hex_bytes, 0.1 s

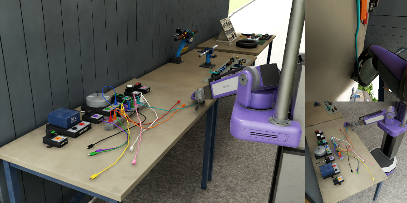R 333 803 2046, 57 59 58, -67 -7 74, 0, tips 16 35 103, 18 62 104, 6 34 82, -8 30 74, -17 31 65. Base. Camera 805, 0 37 93, 100 -1 0

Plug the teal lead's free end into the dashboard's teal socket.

7FD8017FB800800800FFF8008008008008008008017FF7F18017FD7F48007F77F0800800800
